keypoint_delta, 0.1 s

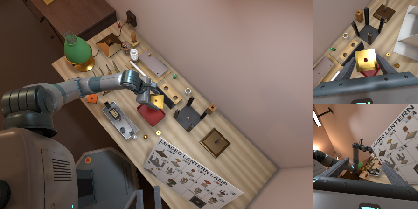R -5 894 -54, -8 -4 100, 50 86 8, 128. L 30 985 387, 46 89 -2, -5 0 -100, 79. Base. Camera 1927, 3 94 35, 100 -3 0

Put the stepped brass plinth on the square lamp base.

R500500500501500500501500500 L565498478485499493513498469 B500500500
